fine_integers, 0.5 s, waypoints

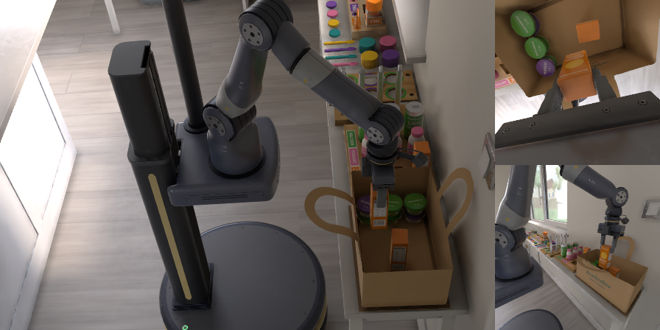R 422 -266 235, 0 0 -100, -2 -100 0, 47. Base. Camera 256 -1338 1468, -9 69 -72, 99 2 -11
42241,-26556,23475,-31401,322,71,4702,0,0,0

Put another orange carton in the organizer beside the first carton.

47085,-11676,27287,-31423,177,100,4486,-2,4,-1
